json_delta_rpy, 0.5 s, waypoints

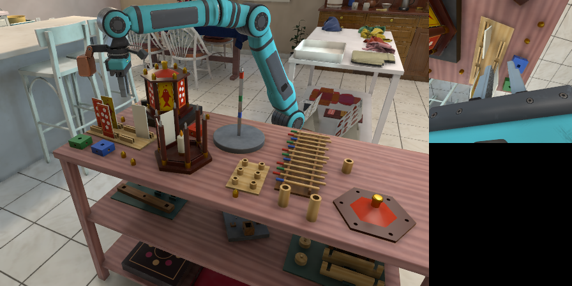R 748 -483 969, 0 0 -100, 91 42 0, 26. Camera 1522 172 1336, -79 -33 -51, -38 93 0

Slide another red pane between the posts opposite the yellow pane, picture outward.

{"arm": {"position": {"x": 5.4, "y": -102.0, "z": -21.2}, "rotation": {"roll": -0.1, "pitch": -0.1, "yaw": -29.2}}}
